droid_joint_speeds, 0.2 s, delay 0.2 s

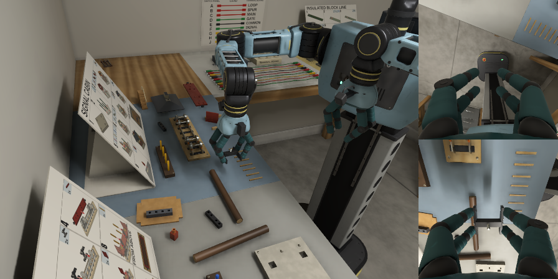R joints 85 37 -84 94 -94 92 73, 501 -137 91, 1 1 -100, -96 28 -1, 45, tips 19 -30 131, 19 31 131, -19 31 131, -19 -30 131. L joints 109 35 -85 125 -68 94 1, 317 69 211, -1 0 -100, 0 -100 0, 30, tips 19 23 131, 19 -23 131, -19 -23 131, -19 23 131. Torso joints 681. Base. Camera 964 313 588, -53 -62 -58, -78 62 4

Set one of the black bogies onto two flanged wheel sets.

[-0.11, 0.55, 0.04, -0.05, -0.01, -0.12, -0.54, 0.73, 0.000, 0.000, 0.000, 0.000, 0.000, 0.000, 0.000, 0.000, 0.000, 0.000, 0.000, 0.000, 0.00, 0.00, 0.00, 0.00, 0.00, 0.00, 0.00, 0.73, 0.000, 0.000, 0.000, 0.000, 0.000, 0.000, 0.000, 0.000, 0.000, 0.000, 0.000, 0.000, 0.000, 0.000, 0.000, 0.00]
